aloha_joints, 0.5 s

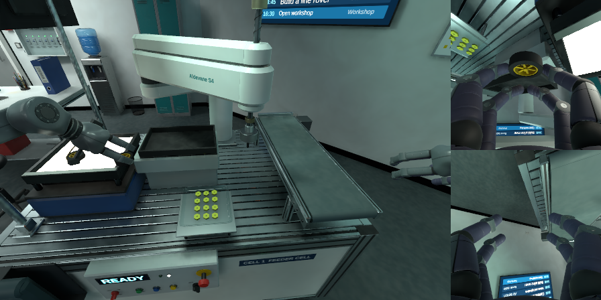R joints 47 128 -58 112 -74 40 98, 509 -617 147, 59 -18 -79, 28 96 0, 87, tips 22 -54 176, 22 53 176, -22 53 176, -22 -53 176. L joints 111 73 -113 92 -69 52 66, 723 304 126, 50 -37 -79, 59 81 0, 57, tips 22 37 176, 22 -39 176, -22 -12 170, -22 12 170. Torso joints 666. Camera 138 -8 525, 82 -7 -57, -9 -100 0
[1.944, 1.269, -1.970, 1.599, -1.205, 0.906, 1.152, 0.38, 0.022, 0.037, 0.176, 0.022, -0.039, 0.176, -0.022, -0.012, 0.170, -0.022, 0.012, 0.170, 0.827, 2.231, -1.010, 1.954, -1.283, 0.697, 1.716, 0.58, 0.022, -0.054, 0.176, 0.022, 0.053, 0.176, -0.022, 0.053, 0.176, -0.022, -0.053, 0.176, 0.666]

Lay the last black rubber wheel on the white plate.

[1.899, 1.184, -1.980, 1.272, -1.071, 0.932, 0.972, 0.28, 0.022, 0.018, 0.171, 0.022, -0.011, 0.169, -0.022, -0.012, 0.169, -0.022, 0.012, 0.169, 0.826, 2.231, -1.011, 1.954, -1.284, 0.696, 1.717, 0.58, 0.022, -0.054, 0.176, 0.022, 0.053, 0.176, -0.022, 0.053, 0.176, -0.022, -0.054, 0.176, 0.667]
